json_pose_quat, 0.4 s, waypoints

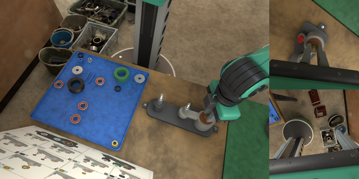R 398 -379 1162, 0 0 -100, 0 -100 0, 110. L 484 438 922, 0 0 -100, 87 49 0, 16. Camera 822 317 1472, -48 -20 -85, -44 89 4
{"right": {"position": [0.398, -0.379, 1.162], "rotation": [0.001, -1.000, 0.000, 0.002], "gripper": 0.110}, "left": {"position": [0.484, 0.438, 0.922], "rotation": [0.001, -0.505, -0.863, -0.001], "gripper": 0.016}}

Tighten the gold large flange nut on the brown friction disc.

{"right": {"position": [0.398, -0.379, 1.161], "rotation": [0.002, -1.000, 0.000, 0.002]}, "left": {"position": [0.484, 0.436, 0.921], "rotation": [0.001, -0.824, -0.566, -0.001], "gripper": 0.000}}
